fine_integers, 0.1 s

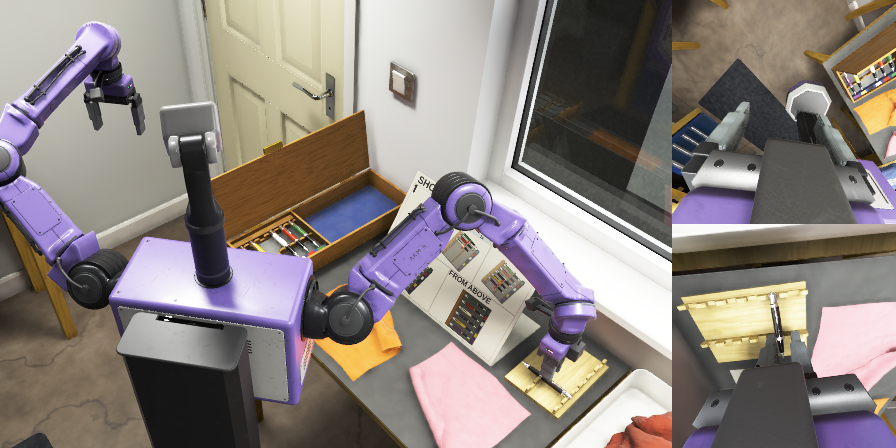R 217 -670 81, 0 1 -100, -83 56 1, 21. L 464 360 424, -1 0 -100, 0 -100 0, 94. Base. Camera -761 -372 1309, 74 13 -66, 18 -98 0
21693,-66983,8101,-14751,27685,147,2097,46360,35994,42377,31411,-35,-129,9400,0,0,0

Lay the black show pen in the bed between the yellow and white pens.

22308,-68090,6584,-13792,28179,-11,2097,46314,36065,42373,31409,-33,-132,9400,0,1,5
